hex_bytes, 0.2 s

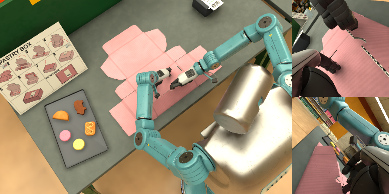R 57 1462 694, -47 88 -9, -78 -45 -43, 27, tips 13 18 106, 16 75 108, 6 44 74. L -16 1513 758, -9 99 13, -74 2 -67, 96, tips 15 11 123, 21 -104 125, 5 -107 125. Base. Camera 1527, -6 91 40, 100 6 0

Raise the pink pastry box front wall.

8AB8207937F380B812B6A8008008008008008008008008008008008008008008001428008008008047EC7F7800800800800800800
